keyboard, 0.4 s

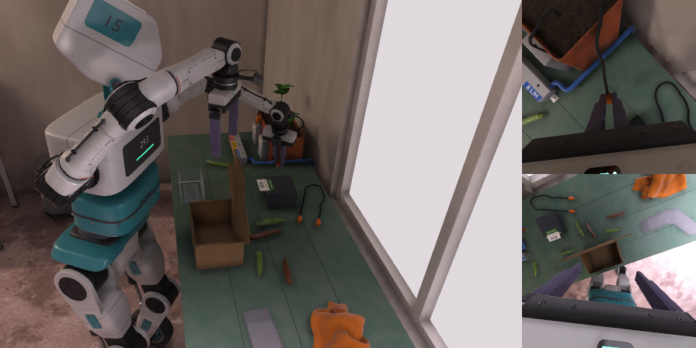R -68 622 1123, 0 100 0, -28 0 -96, 128. L 132 977 1611, 7 98 19, 92 1 -40, 14. Base. Camera 1052, 3 54 84, 100 -6 0

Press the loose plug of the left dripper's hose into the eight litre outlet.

L> a48 r27 w17 i21 q2 l8 x14
